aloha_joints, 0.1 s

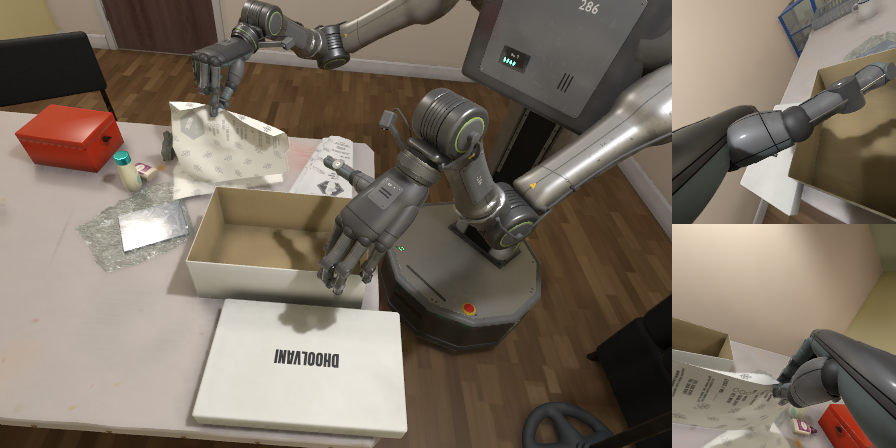R joints 22 47 107 55 -51 8, 715 -384 908, 47 29 -83, 82 21 53, 0, tips 19 47 149, 20 62 150, 8 54 74, -12 51 66, -26 50 60. L joints 46 -8 103 -12 -110 10, 703 82 877, 0 0 -100, -100 0 0, 82, tips 146 -24 50, 25 -124 148, 5 -124 149, -15 -125 145, -32 -83 130. Torso joints 609. Camera 997 336 1367, -46 -49 -74, -78 62 7
[0.799, -0.145, 1.794, -0.216, -1.915, 0.168, 0.72, 0.146, -0.024, 0.050, 0.025, -0.124, 0.148, 0.005, -0.124, 0.149, -0.015, -0.125, 0.145, -0.032, -0.083, 0.130, 0.376, 0.822, 1.876, 0.967, -0.898, 0.137, 0.00, 0.019, 0.047, 0.149, 0.020, 0.062, 0.150, 0.008, 0.054, 0.074, -0.012, 0.051, 0.066, -0.026, 0.050, 0.060, 0.609]

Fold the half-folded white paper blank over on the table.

[0.799, -0.146, 1.793, -0.217, -1.914, 0.167, 0.72, 0.146, -0.024, 0.050, 0.025, -0.124, 0.148, 0.005, -0.124, 0.149, -0.015, -0.125, 0.145, -0.030, -0.083, 0.130, 0.275, 0.830, 1.833, 1.124, -0.621, 0.072, 0.00, 0.019, 0.062, 0.144, 0.022, 0.048, 0.145, 0.008, 0.053, 0.075, -0.012, 0.051, 0.067, -0.026, 0.050, 0.060, 0.609]
